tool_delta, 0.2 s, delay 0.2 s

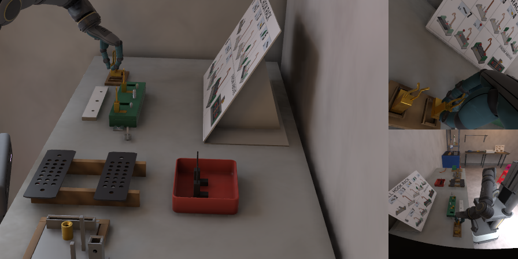R -210 550 1541, 5 100 -3, 90 -6 -44, 5, tips 12 29 104, 20 48 106, 5 45 105. Base. Camera 602, 1 43 90, 100 -3 0

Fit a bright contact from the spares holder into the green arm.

R462549466486508504495t501505499i499496499m500500500 B500500500
